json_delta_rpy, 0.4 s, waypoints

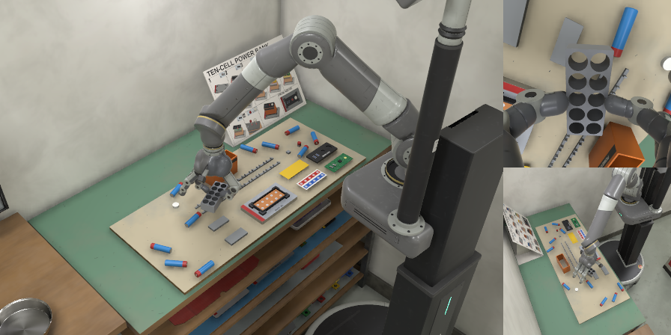R 507 343 97, 4 0 -100, 87 49 3, 37, tips 0 -32 158, 30 98 175, 0 29 160, -30 98 175. Base. Camera -597 1073 1278, 61 -48 -63, -63 -78 0

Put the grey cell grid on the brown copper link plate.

{"arm": {"position": {"x": -47.9, "y": -101.3, "z": -0.3}, "rotation": {"roll": -0.3, "pitch": -0.5, "yaw": -14.2}, "grip": 0.15, "thumb": {"thumb_x": 0.0, "thumb_y": 8.6, "thumb_z": -3.9}, "index": {"index_x": 0.0, "index_y": -3.0, "index_z": 1.0}, "middle": {"middle_x": 0.0, "middle_y": -13.2, "middle_z": -5.2}, "ring": {"ring_x": 0.0, "ring_y": -3.0, "ring_z": 1.0}}}
